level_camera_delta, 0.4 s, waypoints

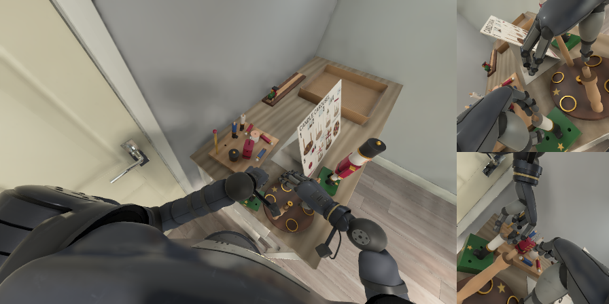R 228 541 190, -14 88 45, -58 -44 69, 96, tips 15 -12 123, 21 106 124, 4 106 125, -13 107 122, -28 104 102. L 107 565 212, 0 100 0, -65 0 -76, 32, tips 15 -24 124, 25 -71 125, 6 -71 125, -10 -40 64, -22 -39 58. Base. Head 17 56. Camera 696, 0 83 56, 100 0 0

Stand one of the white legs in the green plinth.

R500500500 L501518502498507502492t500494500i499503500m500502500r500500502l501500501 B500500500
